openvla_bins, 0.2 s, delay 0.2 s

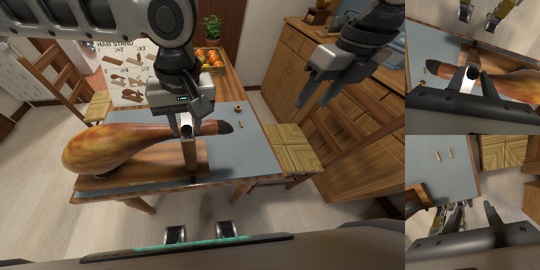R 270 -82 342, 0 60 80, 99 -9 7, 50. L -37 -14 323, 0 60 80, -98 15 -12, 38. Base. Head -5 53. Camera 1268, 0 -60 -80

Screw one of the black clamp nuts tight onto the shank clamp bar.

128 128 128 128 128 128 116 128 128 128 127 93 81 47 128 128 128 128 128
